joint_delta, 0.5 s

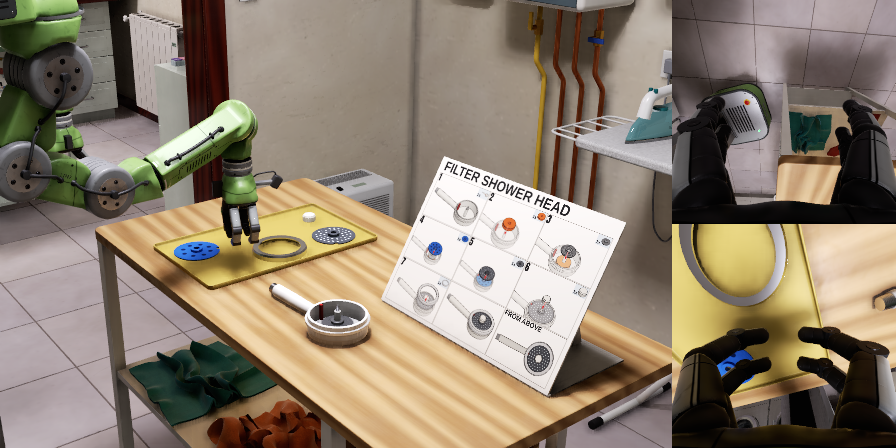R joints 11 -30 82 56 126 139 -118, 445 -275 61, -1 -1 -100, -59 -81 1, 28, tips 18 -22 131, 18 22 131, -18 22 130, -18 -22 131. L joints 14 -18 62 70 116 153 -94, 454 293 61, 0 0 -100, 97 -26 0, 126, tips 18 74 147, 18 -74 147, -18 -74 147, -18 74 147. Torso joints 707. Base. Camera -836 -1456 806, 75 55 -38, 59 -81 0

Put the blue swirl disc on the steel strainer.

R323448508537519486455499t500500500i500500500m500500500r500500500 B500500500
